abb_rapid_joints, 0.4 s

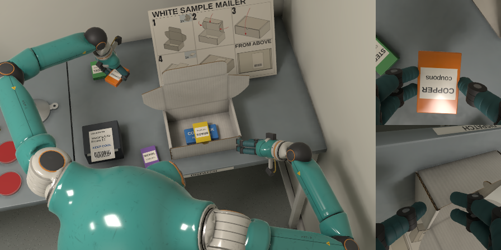R joints 22 64 -22 116 -87 49 86, 426 -180 89, 30 73 -62, -62 64 45, 28, tips 0 -23 145, 12 22 146, -12 22 146. L joints 85 71 -82 89 -89 66 -68, 548 317 105, 18 -5 -98, -26 -97 0, 45, tips 0 31 145, 12 -31 147, -12 -31 146. Torso joints 476. Base. Camera -427 -372 1659, 47 21 -86, 33 -94 -6
T_ROB_R: MoveAbsJ [22.4,64.0,-22.1,116.0,-87.3,48.6,86.2], vmax, fine, tool0;
T_ROB_R: g_MoveTo 28.0;
T_ROB_R: Set_thumb [0.0,-23.1,145.3];
T_ROB_R: Set_index [11.5,22.0,146.2];
T_ROB_R: Set_middle [-11.5,22.0,146.1];
T_ROB_L: MoveAbsJ [84.9,70.9,-82.3,89.1,-88.8,65.7,-67.9], vmax, fine, tool0;
T_ROB_L: g_MoveTo 45.0;
T_ROB_L: Set_thumb [0.0,31.4,145.2];
T_ROB_L: Set_index [11.5,-30.7,146.6];
T_ROB_L: Set_middle [-11.5,-30.8,146.4];
Set_torso [476.5];
Set_base [0.0,0.0,0.0];

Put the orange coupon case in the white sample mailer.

T_ROB_R: MoveAbsJ [22.4,64.0,-22.1,116.0,-87.3,48.7,86.3], vmax, fine, tool0;
T_ROB_R: g_MoveTo 28.3;
T_ROB_R: Set_thumb [0.0,-23.2,145.3];
T_ROB_R: Set_index [11.5,22.4,146.3];
T_ROB_R: Set_middle [-11.5,22.4,146.2];
T_ROB_L: MoveAbsJ [87.8,81.9,-84.1,117.6,-94.1,68.0,-38.1], vmax, fine, tool0;
T_ROB_L: g_MoveTo 30.6;
T_ROB_L: Set_thumb [0.0,17.9,141.9];
T_ROB_L: Set_index [11.5,-20.5,144.0];
T_ROB_L: Set_middle [-11.5,-21.3,144.8];
Set_base [-0.1,0.0,0.0];
